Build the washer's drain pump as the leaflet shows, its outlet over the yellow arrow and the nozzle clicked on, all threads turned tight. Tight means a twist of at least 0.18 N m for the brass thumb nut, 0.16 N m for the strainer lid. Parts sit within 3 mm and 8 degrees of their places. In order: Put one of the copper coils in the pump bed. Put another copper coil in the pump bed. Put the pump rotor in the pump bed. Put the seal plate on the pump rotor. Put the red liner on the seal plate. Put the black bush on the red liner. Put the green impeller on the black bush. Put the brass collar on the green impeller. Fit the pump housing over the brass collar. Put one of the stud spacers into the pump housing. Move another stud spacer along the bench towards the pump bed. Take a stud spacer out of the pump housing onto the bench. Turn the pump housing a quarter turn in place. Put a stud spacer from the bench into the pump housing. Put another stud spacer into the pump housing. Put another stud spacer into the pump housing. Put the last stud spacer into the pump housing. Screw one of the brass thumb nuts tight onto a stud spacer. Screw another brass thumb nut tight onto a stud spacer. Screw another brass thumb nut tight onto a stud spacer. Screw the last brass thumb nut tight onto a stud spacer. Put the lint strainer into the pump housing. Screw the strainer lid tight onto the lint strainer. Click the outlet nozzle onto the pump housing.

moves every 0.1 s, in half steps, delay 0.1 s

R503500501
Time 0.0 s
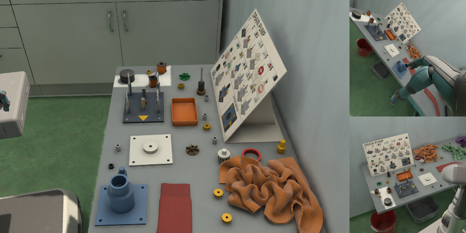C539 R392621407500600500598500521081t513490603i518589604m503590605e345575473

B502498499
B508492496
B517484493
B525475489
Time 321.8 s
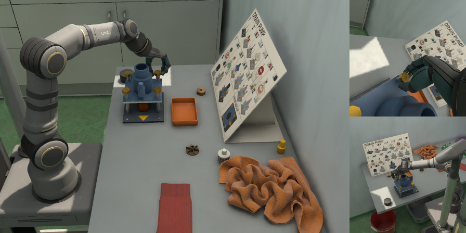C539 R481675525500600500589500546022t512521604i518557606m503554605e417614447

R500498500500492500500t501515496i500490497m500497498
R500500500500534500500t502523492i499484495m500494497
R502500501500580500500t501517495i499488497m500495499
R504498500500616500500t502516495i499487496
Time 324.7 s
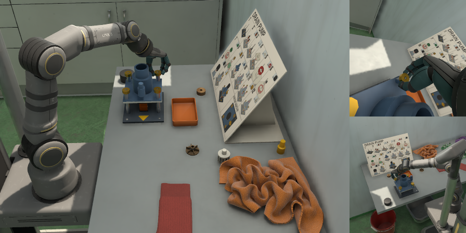C539 R481675525500600500586500552019t513523604i518555605m503555605e416614446

R503498499500616500500t502520493i499485495m500492497
R505498498501632498500t503522492i499483494m500490497
R506498496501636498500i499483494
R506498496499630497500t506520493i499486495m501492497
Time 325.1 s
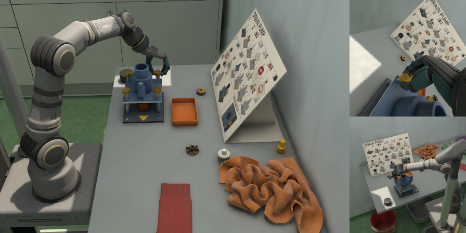C539 R481675526499600500600501491017t509524604i519554605m503554605e420616453

R504498495499596497500t508523492i498485495
R503498497499556497500t508519494i498489496m500495498
R503498497500526500500t504506499i499497499m500498499
R503498497500516500500t502499500i500501500m499500500
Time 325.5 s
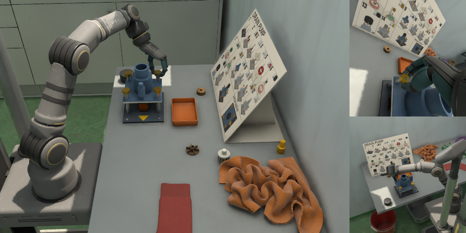C539 R482675525500600500582500443016t505524603i518552605m503553604e426623466

Rt503499500i501502500m500501500
Rt503499500i501503500m500502500
Rt503499500i500503500m500503500
Rt502499500m500503500
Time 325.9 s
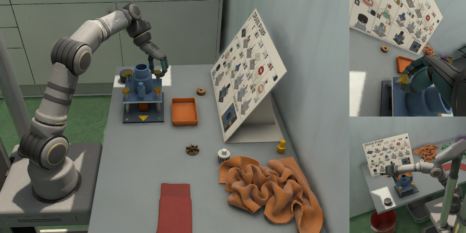C539 R482675525500600500579500438021t506521604i519555605m503554604e427625467

Rt502499500i500501500
hold
R500500500500476500500t502500500
R500500500500434500500
R498498499502396501500
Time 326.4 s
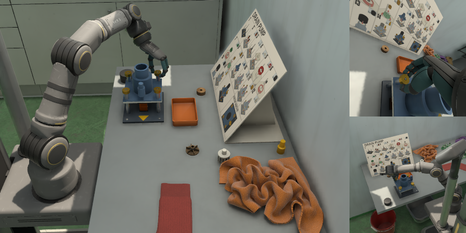C539 R482675525500600500580500440025t507519604i519556605m503557605e427624467

R496498499502374501500t501501500
R496498499500390500500t505505501i499497501m500496501
R496498499501426498500
R499498497501462498500i499496500m500496500
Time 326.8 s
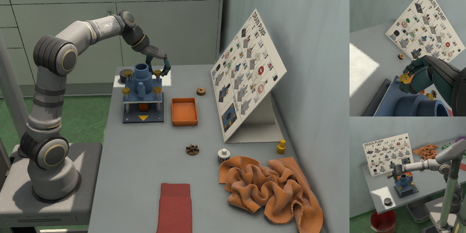C539 R481675526500600500600500500023t509520604i519556605m503556605e421616453

R501498498500480500500t501505499i499497499m500499499
R500500500500512500500t500515495i499490496m501496497
R503500499501558503500t501524491i499484494m501493497
R503500499502602501500t501525491i499484494m501492497
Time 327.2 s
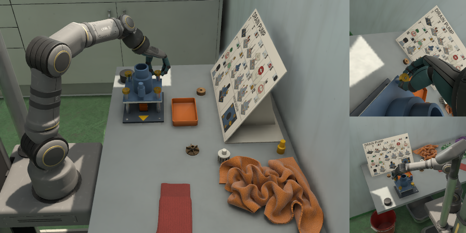C539 R481675526500600500599500516019t513523604i518554605m503554605e419615450

R505498498500626500500t502525491i499483494m500490497
R504498495498612499500t505525491m500489496
R502498494498576499500t509525491
R501498492498540499500t507513497i498494498m500495498
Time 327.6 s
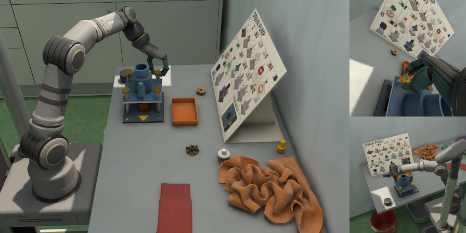C539 R482675526500600500590501456015t504524603i519551604m503554605e425622463

R500498494500520500500t502500500i499502500m500501500
R500498494500512500500t503499500i499502500
Rt502498500i500502500m500503500
Rt502498500i500502500m500503500
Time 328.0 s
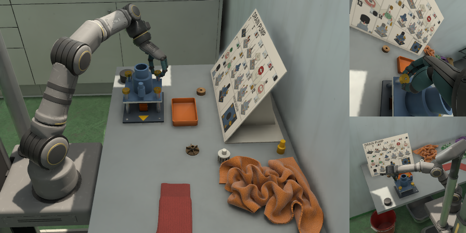C539 R482675525500600500580500440019t504523603i519553605m503554605e427625467

Rt501498500i500503500m500504500
Rt501498500m500502500
hold
R501496498t501500500
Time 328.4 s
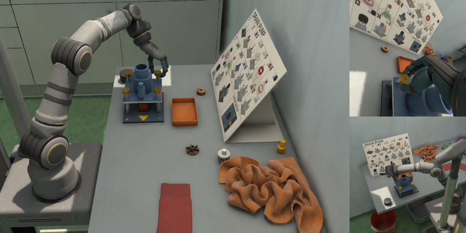C539 R482675525500600500579500439025t505520603i519556605m503558605e427625468

R501484498t504500501i500501500
R502468494t505500501i499502500
R513456479500502500500
R525454458500504500500t503501500
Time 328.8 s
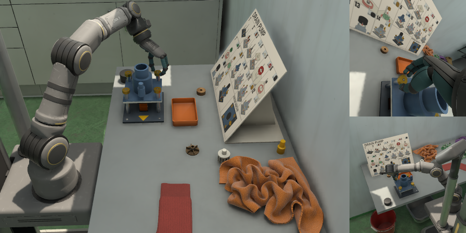C539 R482672525500600500579500439026t510519604i518558605m503558605e427625467

R543468429
R557486404500506500500t502501500
R565502390500506500500t501500500
R570510384500508500500
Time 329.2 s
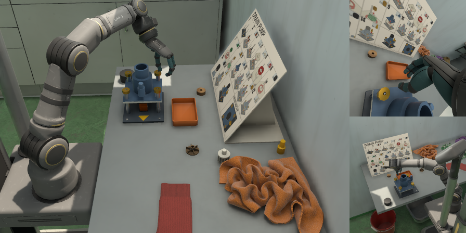C539 R489667513500600500577500437026t512520604i518558605m503558605e427621462

R571514382500506500500
R571514382500506500500
R571514382500506500500
R571514382500508500500
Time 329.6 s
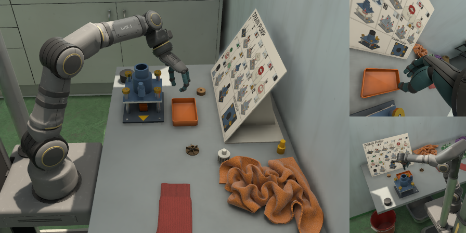C539 R501669494500600500575500434026t512520604i518558605m503558605e426618453

R571514382500508500500
R572516384500508500500
R570516384500506500500
R572514384500506500500
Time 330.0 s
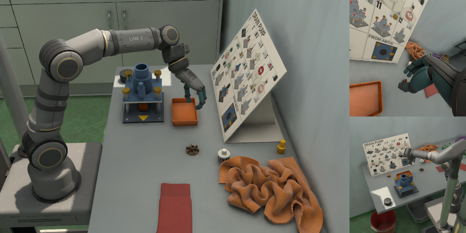C539 R513672474500600500572500430026t512520604i518558605m503558605e427617448

R571514382500506500500
R570516384501508498500
R565518390
R559520401499506497500
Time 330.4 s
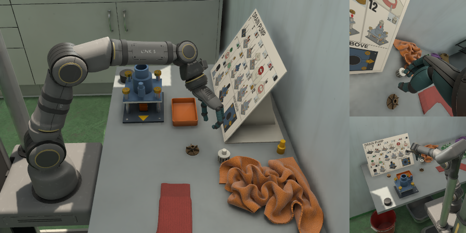C539 R525675455500600501569501428026t512520604i518558605m503558605e431618445

R546522423
R532526446498504499500
R518522471500502500500
R508520486
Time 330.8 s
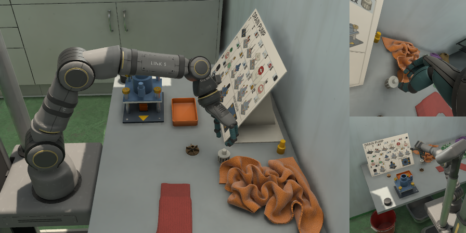C539 R532679442500600500567500426026t512520604i518558605m503558605e436620443

R501512496
R500510500
hold
hold
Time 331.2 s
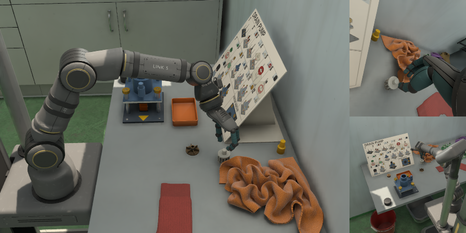C539 R533681442500600500567500426026t512520604i518558605m503558605e437620443

hold
hold
R500512500
R499526502
R499536504
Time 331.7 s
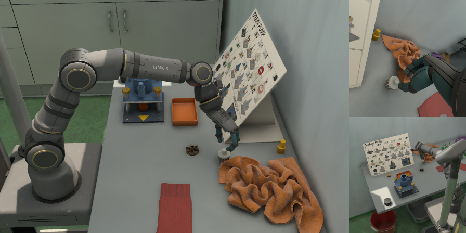C539 R533682442500600500567500426026t512520604i518558605m503558605e437621443

R499536502t501502500i500498500m500498500
R500532500t501505500i500496500m500495500
R500526500
R498518499t500504500i500496500m500495500
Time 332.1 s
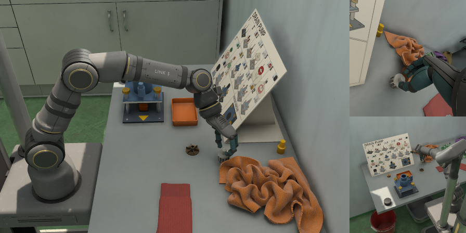C539 R533688442500600500567500426020t513523604i518556605m503555605e438621444

Rt500503500i500496500m500495500
Rt500503500i500496500m500495500
Rt500504500i500496500m500496500
Rt500504500i500496500
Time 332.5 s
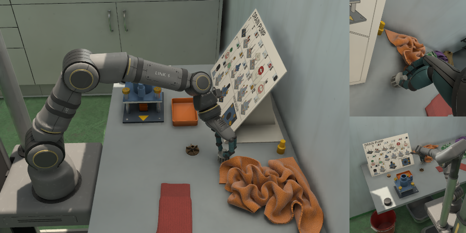C539 R532690442500600500567500426011t513527604i518551605m503549605e439621444

Rt499500500i499500500m500499500
Rt500504499i500498499
Rt501508497i500495498m500498499
Rt501510497i500493498
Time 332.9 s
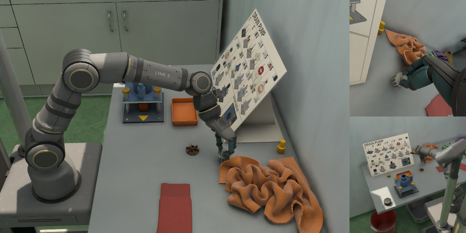C539 R532690442500600500567500426009t513528604i518550605m503548605e439621444

Rm500497499
R501490498i499492498m500497499
R500472500
R496450505500498500500t501506498i499494498m500498499
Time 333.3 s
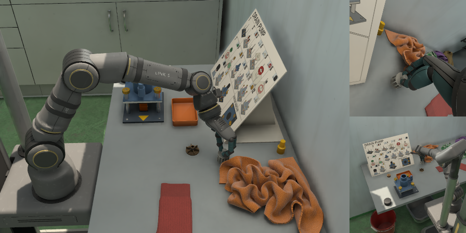C539 R532689442500600500567500426006t513529604i518550605m503546605e439621444

R488432515500494500500
R474426528500484500500m501499500
R460430540500472500500i500495498
R449440553500462500500
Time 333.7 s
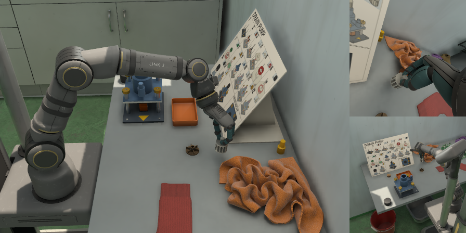C539 R530679445500600500571500429007t513529604i517550605m503547605e435619443

R441450563500456500500
R436456569500454500500
R433460570500452500500
R433462570500452500500
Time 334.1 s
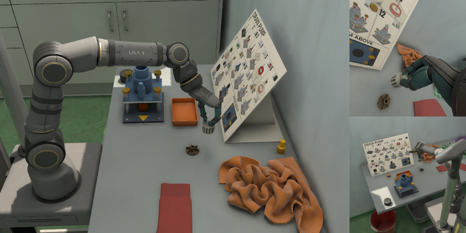C539 R520670456501600500586499449007t513529604i518550605m504547605e424615441

R433464570499452502500
R435464571501454503500
R435464571501454503500
R435464571502452501500
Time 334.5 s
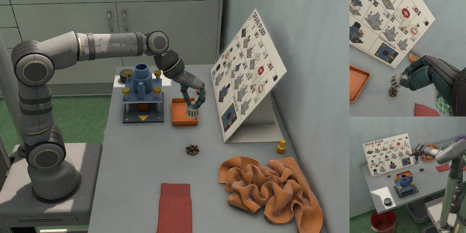C539 R509664468500600500597500475007t513529604i518550605m504547605e413612438

R433464570500452500500
R433464570500452500500
R435464571500454500500
R435464571502454501500
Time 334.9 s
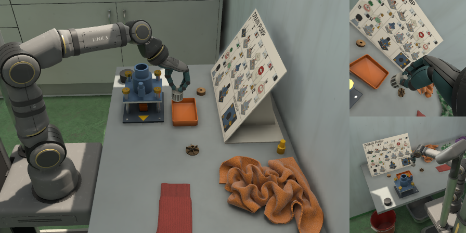C539 R497658480501600500600499503007t513529604i518550605m504547605e405612435

R436464569501454503500
R435464571499452502500t502506498
R435464571500452500500
R433464572500452500500
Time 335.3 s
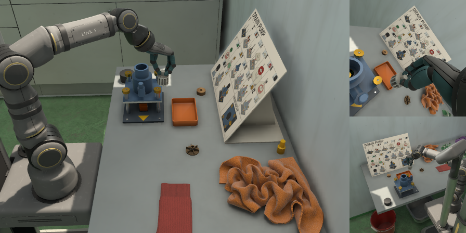C539 R486652493500600500595500530007t513529604i518550605m504547605e401612433

R428462577502454501500
R429466575502456501500
R439474566502458501500
R455488549500466500500
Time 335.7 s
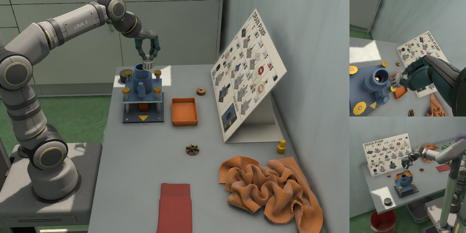C539 R474646506501600500584500555007t514529604i518550605m504546605e400612433

R473498530499474502500
R485508516499484502500
R495512507
R499512502
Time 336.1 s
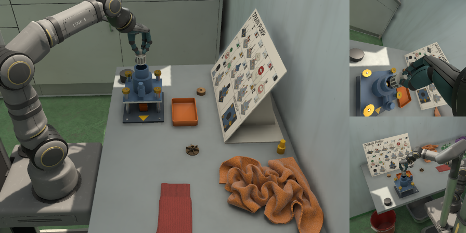C539 R469646511500600500575500566007t514529604i518550605m504546605e401612433

R501510498
hold
hold
hold
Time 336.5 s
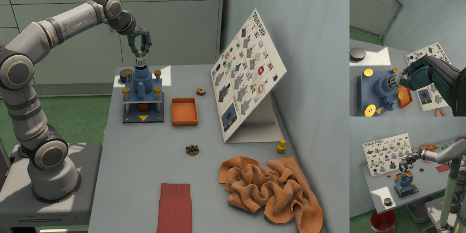C539 R469647511500600500574500567007t514529604i518550605m504546605e401612433

R503504499503500497500
R501508498504500495500
R501510498505500493500
R501508496505500493500
R501508498
